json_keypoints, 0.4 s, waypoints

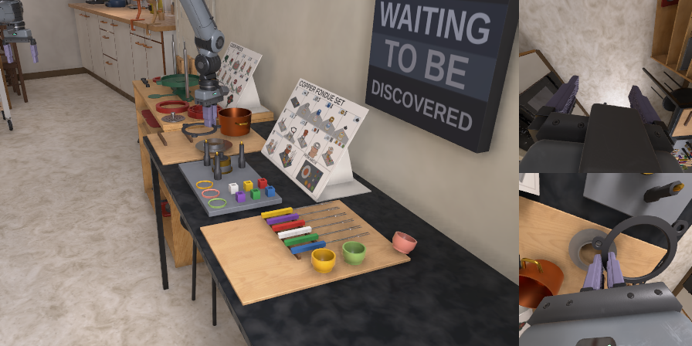R 211 -567 122, 0 0 -100, -99 17 0, 12. L 181 349 261, 0 0 -100, 50 -87 0, 94. Base. Camera -1086 -1457 633, 80 43 -41, 47 -88 1
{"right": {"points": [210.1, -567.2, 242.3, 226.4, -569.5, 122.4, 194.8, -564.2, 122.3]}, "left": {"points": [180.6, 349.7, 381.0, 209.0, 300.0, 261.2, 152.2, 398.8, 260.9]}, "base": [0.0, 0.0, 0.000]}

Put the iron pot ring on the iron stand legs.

{"right": {"points": [153.8, -670.0, 269.0, 164.0, -671.8, 149.0, 143.8, -668.4, 149.0]}, "left": {"points": [180.8, 349.9, 380.5, 209.2, 300.3, 260.6, 152.4, 399.1, 260.4]}, "base": [-0.1, 0.8, 0.001]}
